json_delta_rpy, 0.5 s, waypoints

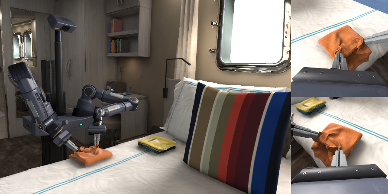R 433 -109 48, 55 52 -65, 69 -73 0, 3. L 434 28 47, 61 -45 -65, -59 -80 0, 3. Base. Camera 1556 -658 548, -71 69 -15, 70 72 3

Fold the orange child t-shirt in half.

{"right": {"position": {"x": -11.9, "y": -0.3, "z": -6.6}, "rotation": {"roll": -0.1, "pitch": 0.1, "yaw": 0.0}, "grip": 0.00}, "left": {"position": {"x": -12.4, "y": -0.8, "z": -5.6}, "rotation": {"roll": 0.0, "pitch": 0.0, "yaw": -0.1}, "grip": 0.00}, "base": {"forward": -0.2, "left": -0.1, "turn_left": 0.0}}
